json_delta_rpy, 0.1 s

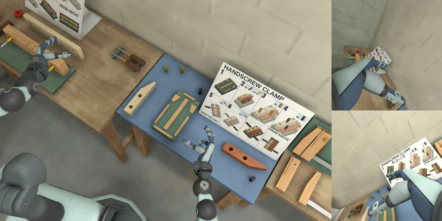R 462 -346 1148, 63 76 -16, 76 -64 -9, 81, tips 13 -11 103, 20 89 104, 5 89 105, -8 33 60. L 549 170 1363, 82 -50 -29, -47 -87 17, 81, tips 13 11 103, 20 -89 104, 5 -89 105, -8 -34 56. Base. Camera 70 -351 2215, 39 12 -91, 30 -95 0

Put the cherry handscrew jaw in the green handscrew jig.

{"right": {"position": {"x": 0.1, "y": -0.8, "z": -1.1}, "rotation": {"roll": -0.4, "pitch": 0.3, "yaw": 0.2}, "thumb": {"thumb_x": 0.1, "thumb_y": 1.3, "thumb_z": 0.4}, "index": {"index_x": 0.0, "index_y": -3.0, "index_z": 0.5}, "middle": {"middle_x": 0.5, "middle_y": -1.5, "middle_z": 0.0}, "ring": {"ring_x": -0.2, "ring_y": 0.3, "ring_z": -1.5}}}
